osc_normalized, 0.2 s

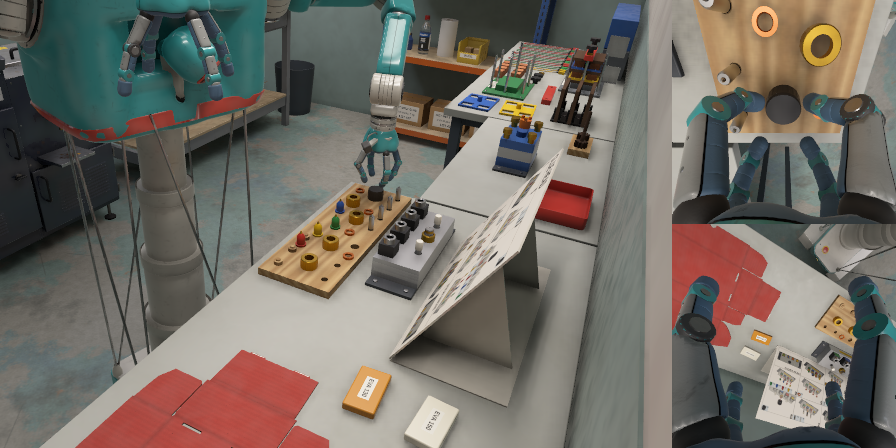R 416 -199 1242, 0 0 -100, 0 100 0, 126, tips 0 -73 123, 72 0 123, 0 72 123, -72 0 123. L 287 401 874, 0 -1 -100, -48 -88 1, 48, tips 0 31 123, 31 0 123, 0 -31 123, -31 0 123. Base. Camera 1009 -571 1434, -57 65 -50, 73 68 6

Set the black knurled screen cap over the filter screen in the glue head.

[0.000, 0.000, 0.000, 0.000, 0.000, 0.000, -1.00, 0.000, 0.000, 0.000, 0.000, 0.000, 0.000, 0.000, 0.000, 0.000, 0.000, 0.000, 0.000, 0.002, 0.003, -0.076, 0.010, -0.001, 0.000, 0.25, 0.000, -0.010, 0.000, -0.013, 0.000, 0.000, 0.000, 0.011, 0.001, 0.011, 0.000, 0.001, 0.000, 0.000, 0.000]
